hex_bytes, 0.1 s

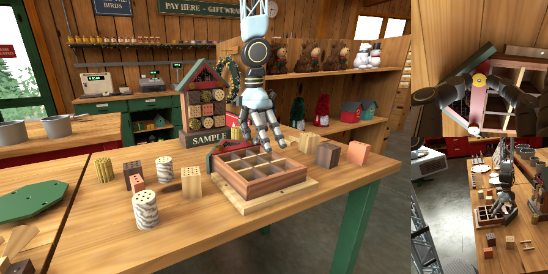R 157 232 642, 0 100 0, 44 0 -90, 20, tips 0 -24 175, 30 113 167, 0 20 178, -30 113 167. Base. Camera 325, -2 33 94, 100 5 0

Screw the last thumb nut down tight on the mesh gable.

8087FE80C8007FFA70F6C8008008008008008008008008008007F880F800800800
